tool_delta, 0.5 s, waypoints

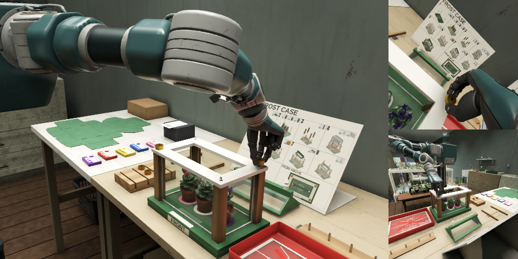R 176 346 840, 1 100 0, 67 0 74, 17, tips 14 30 124, 24 61 125, 7 63 125, -10 43 56, -22 41 51. Base. Camera 565, 0 30 95, 100 -1 0

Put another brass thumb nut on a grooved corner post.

R499500503500500500485t502518494i499493498m500491496r500500500l500500500 B500500500
